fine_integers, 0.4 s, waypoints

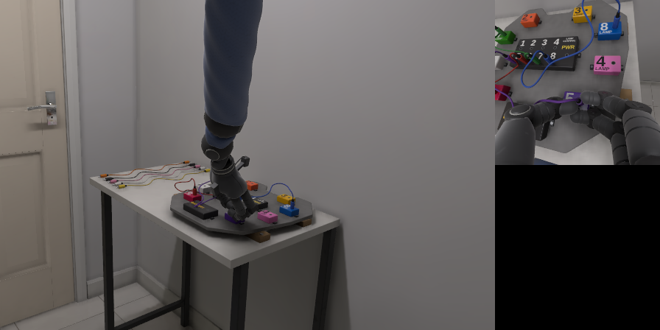R 589 -607 878, 54 3 -84, -29 -93 -22, 0, tips 0 -10 157, 15 13 160, -15 -1 156. Base. Camera -452 -1096 1335, 88 39 -27, 42 -91 6
58873,-60726,87850,-28458,5194,-8268,0,0,-1017,15691,1517,1326,16030,-1517,-59,15557,0,0,0

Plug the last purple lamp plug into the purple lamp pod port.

58692,-60810,86850,-28464,5203,-8226,0,0,1134,14122,1517,-1084,14651,-1517,-1086,14796,-2,-4,-3
